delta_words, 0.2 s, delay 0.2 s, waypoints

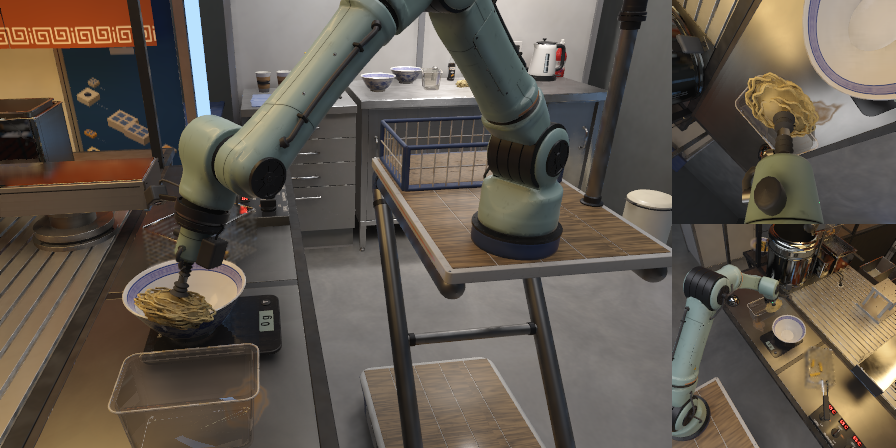R -211 374 589, -32 93 -20, 32 31 89, 0. Camera 547, 0 42 91, 100 1 0

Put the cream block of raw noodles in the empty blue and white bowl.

R left 21 away 90 tipaway 3 cw 1 tipleft 1
